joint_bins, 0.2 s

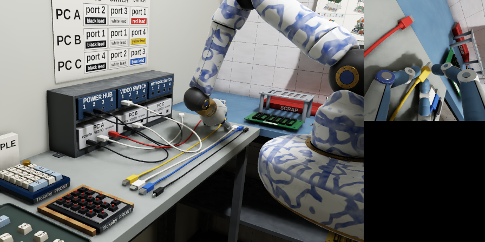R joints 12 54 10 113 85 -68 43, 482 -251 23, 6 -88 -46, -84 -29 45, 20, tips 0 -15 146, 19 11 145, -14 8 146. Torso joints 511. Base. Camera -35 862 383, 50 -82 -29, -84 -54 6

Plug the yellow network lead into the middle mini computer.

128 127 128 128 128 128 127 0 128 133 125 122 125 126 134 125 125 128 128 128 128
